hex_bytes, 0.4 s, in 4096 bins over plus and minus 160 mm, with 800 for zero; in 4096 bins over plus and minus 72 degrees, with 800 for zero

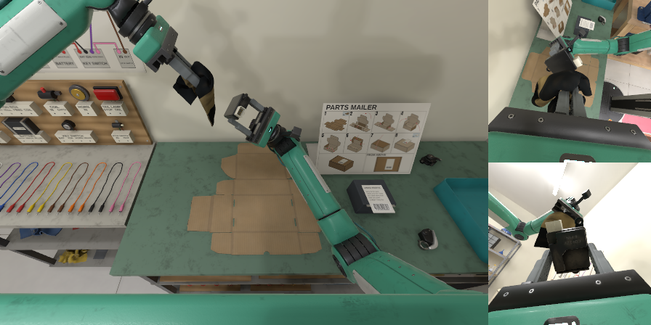R -13 342 470, -73 -68 -6, 45 -54 72, 63. L -107 235 435, 61 79 5, 9 -1 -100, 3. Base. Head 0 50. Camera 738, 0 77 64, 100 0 0

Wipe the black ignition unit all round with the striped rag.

800800800800800800830800800800800800800FA2800800800800800
